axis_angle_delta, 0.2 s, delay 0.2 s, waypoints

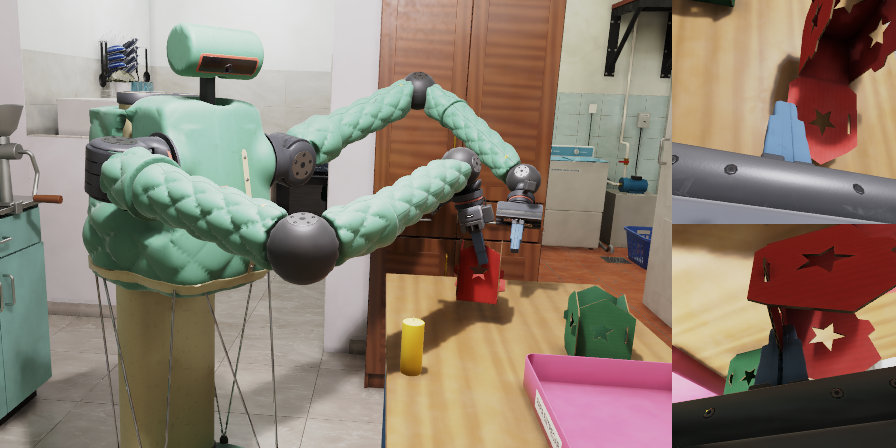R 655 315 155, 27 13 -95, -45 89 0, 1. L 632 511 145, 28 -64 -72, -91 -41 0, 0. Camera 1319 -889 496, -66 72 -20, 73 68 3

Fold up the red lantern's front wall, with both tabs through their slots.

right position: 1.2 0.0 0.2; rotation: -0.01 0.00 -1.00 9.5; gripper: 0.0
left position: -1.0 3.2 -2.6; rotation: 0.14 -0.06 0.99 4.1; gripper: 0.0
